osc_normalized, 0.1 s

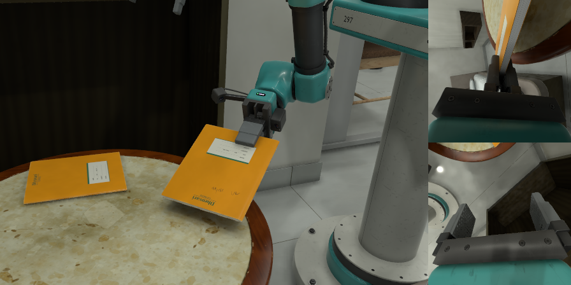R 636 -239 834, 33 15 -93, 80 -57 20, 94. L 557 64 618, 71 60 -38, -29 -24 -93, 6. Camera 915 675 973, -38 -81 -45, -91 41 3

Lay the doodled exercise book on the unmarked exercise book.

[0.000, 0.000, 0.000, 0.000, 0.000, 0.000, -1.00, 0.121, -0.068, 0.001, 0.000, 0.003, -0.087, 0.99]
